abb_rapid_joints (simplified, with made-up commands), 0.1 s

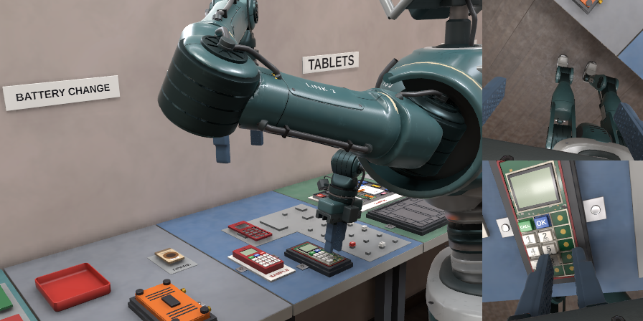R joints 62 63 -103 132 -132 65 -75, 297 -203 868, 13 11 -99, -43 -89 -15, 21. L joints 117 55 -86 123 118 -103 72, 328 202 1211, -1 -1 -100, 0 -100 1, 110. Torso joints 478. Base. Camera -45 920 1401, 45 -86 -26, -89 -45 -4
T_ROB_R: MoveAbsJ [62.5,63.0,-102.9,132.2,-132.1,64.6,-75.2], v10, fine, tool0;
T_ROB_R: g_MoveTo 20.8;
T_ROB_L: MoveAbsJ [117.2,55.4,-85.9,123.2,118.5,-102.8,71.7], v10, fine, tool0;
T_ROB_L: g_MoveTo 110.0;
Set_torso [477.6];
Set_base [0.0,0.0,0.0];

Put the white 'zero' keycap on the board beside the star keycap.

T_ROB_R: MoveAbsJ [63.9,70.3,-103.0,130.6,-127.4,61.7,-84.4], v300, fine, tool0;
Set_base [0.0,0.1,0.0];
